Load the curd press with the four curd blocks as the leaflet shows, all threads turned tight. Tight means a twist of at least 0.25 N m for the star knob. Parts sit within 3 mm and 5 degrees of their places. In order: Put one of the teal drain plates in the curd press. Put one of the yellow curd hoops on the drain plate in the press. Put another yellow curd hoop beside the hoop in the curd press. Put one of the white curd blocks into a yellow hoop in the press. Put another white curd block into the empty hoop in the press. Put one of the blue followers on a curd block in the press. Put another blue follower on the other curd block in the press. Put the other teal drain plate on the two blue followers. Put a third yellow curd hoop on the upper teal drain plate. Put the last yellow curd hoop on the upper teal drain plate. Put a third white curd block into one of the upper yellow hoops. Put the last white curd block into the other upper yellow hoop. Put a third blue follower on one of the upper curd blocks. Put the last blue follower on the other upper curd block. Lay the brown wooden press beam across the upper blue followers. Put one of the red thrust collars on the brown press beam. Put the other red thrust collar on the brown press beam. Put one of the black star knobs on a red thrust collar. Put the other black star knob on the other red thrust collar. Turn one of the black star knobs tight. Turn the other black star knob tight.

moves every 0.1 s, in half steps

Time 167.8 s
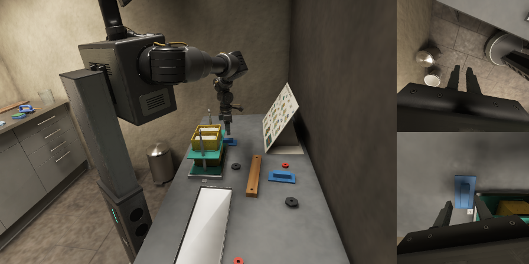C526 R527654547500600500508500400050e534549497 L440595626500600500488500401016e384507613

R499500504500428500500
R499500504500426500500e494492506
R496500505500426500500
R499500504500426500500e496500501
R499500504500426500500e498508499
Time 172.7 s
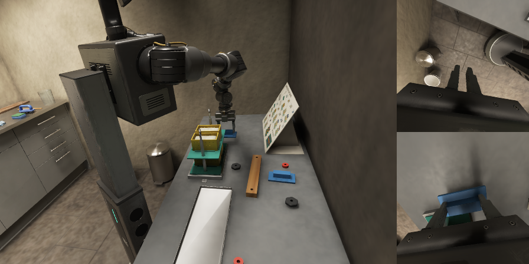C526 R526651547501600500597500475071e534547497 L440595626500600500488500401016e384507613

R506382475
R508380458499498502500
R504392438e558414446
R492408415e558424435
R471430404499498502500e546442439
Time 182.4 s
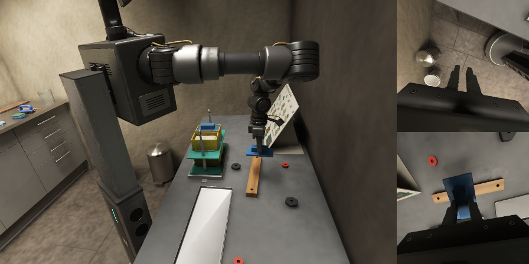C526 R550635464500600501468501405025e570535415 L440595626500600500488500401016e384507613

R398420552499494502500
R392430559497494501500
R389440562497494501500e485448651
R382452564500494500500e468444671
R380464563500494500500e454458670
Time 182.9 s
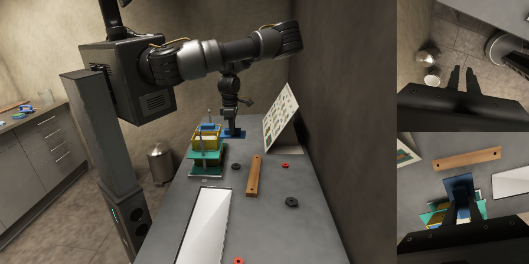C526 R523618479501600500473500404025e567523448 L440595626500600500488500401016e384507613

R379480559499494502500e437482664
R388494551499496502500e433496644
R409498539499496502500e435498613
R430496532e445494583
R455496521e459488554
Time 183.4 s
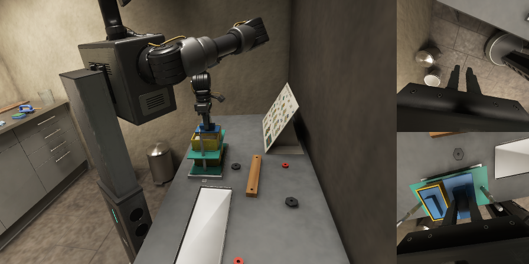C526 R497615491500600499477499403025e551520482 L440595626500600500488500401016e384506614

R477496511e476484528
R492496504
hold
hold
hold
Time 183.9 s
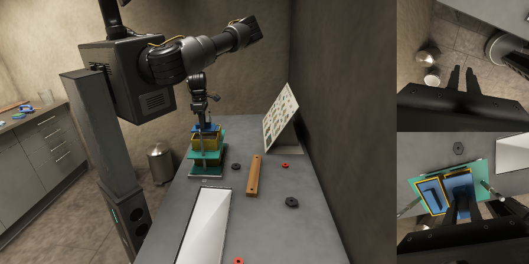C526 R494614493500600500477500403025e547518486 L440595626500600500488500401016e384507614

R500500500
hold
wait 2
R500504500
R500510500
R500522500
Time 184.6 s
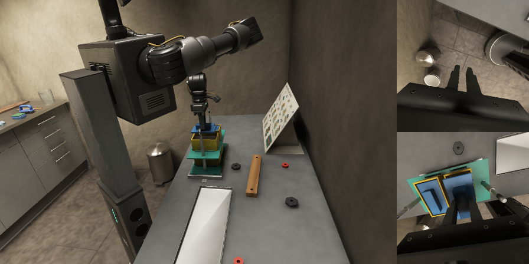C526 R494616493500600500477500403025e547519486 L440595626500600500488500401016e384507614

R498532499
R498538499
R500538500503498499500
R500530500
R501522498500500500500
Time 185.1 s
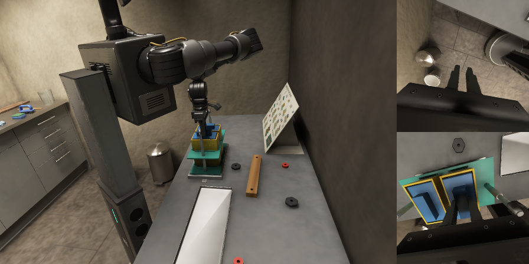C526 R494625493500600501478501402025e547528487 L440595626500600500488500401016e384507614

R501512498
R498506499
R500502500
hold
hold
hold
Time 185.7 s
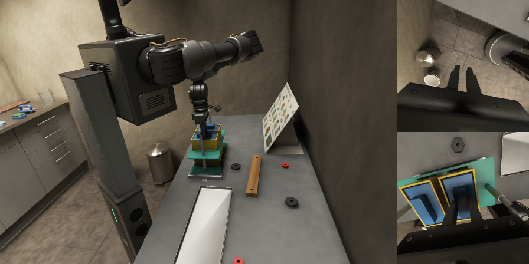C526 R494626493500600500478500403025e548531486 L440595626500600500488500401016e384507614

R500500500500500500540
R500500500500500500540
R498500499500500500535
hold
hold
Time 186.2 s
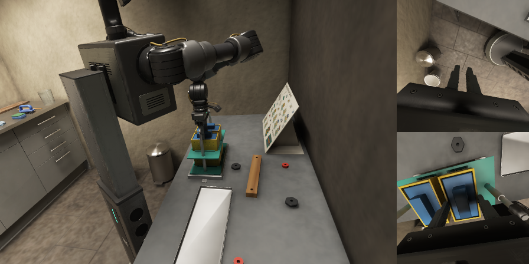C526 R494626493500600500478500403065e548531486 L440595626500600500488500401016e384507614

hold
R500498500
R500492500
R500482500
R501468498
R515466488500492500500
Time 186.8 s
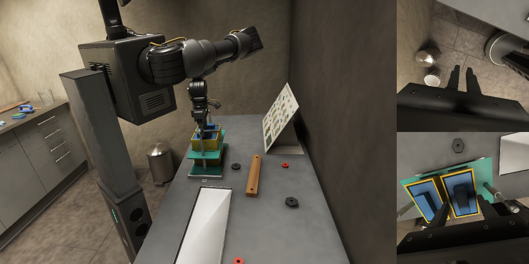C526 R494622493500600500478500402065e548527487 L440595626500600500488500401016e384507614

R542472470500478500500
R567484451500464500500
R585494436500448500500e570488386
R592506427500438500500e568502367
R590518425500430500500
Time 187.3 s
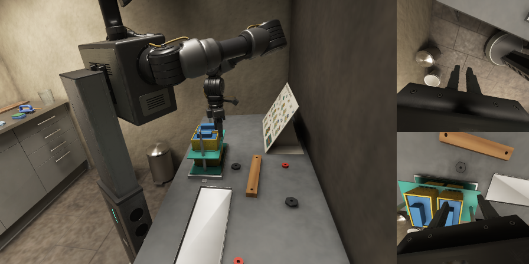C526 R513620478500600500520500402065e562523463 L440595626500600500488500401016e384507614

R580534425500426500500
R571550427501424498500
R564564429501422498500
R561574430501424498500
R560576434501428498500e496544380
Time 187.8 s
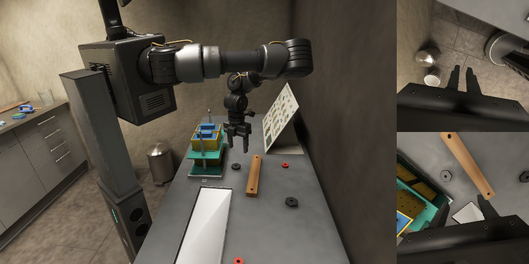C526 R531635460500600500576500435065e570537425 L440595626500600500488500401016e384507613

R558574439501434498500e487536399
R550566451500448500500
R540554461500462500500
R528536473500474500500
R518520485501486498500
